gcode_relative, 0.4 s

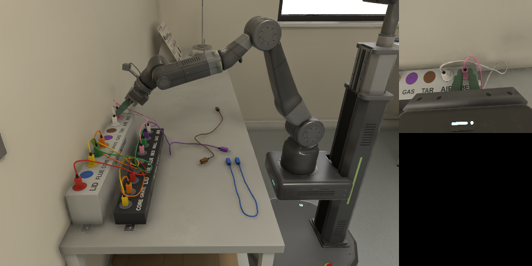R 780 36 132, 71 0 -71, -1 -100 0, 13. Base. Camera 494 1053 567, -1 -89 -46, -100 1 0

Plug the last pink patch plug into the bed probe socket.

G91 G1 X0.6 Y-0.9 Z-13.5 A0.0 B0.9 C0.0 S0.0
